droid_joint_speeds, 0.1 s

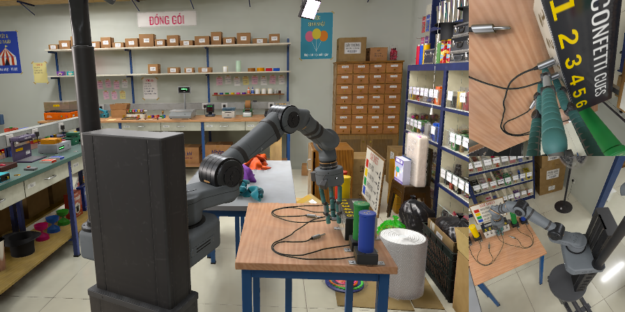R joints 22 3 54 69 -22 61 -82, 643 -286 48, 4 -11 -99, 69 -71 11, 28. Torso joints 724. Base. Camera -798 -632 591, 87 46 -20, 46 -89 -2

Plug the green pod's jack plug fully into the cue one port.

[0.00, 0.00, -0.08, 0.06, -0.01, 0.02, 0.00, 0.78, 0.001, 0.000, 0.000, 0.00]
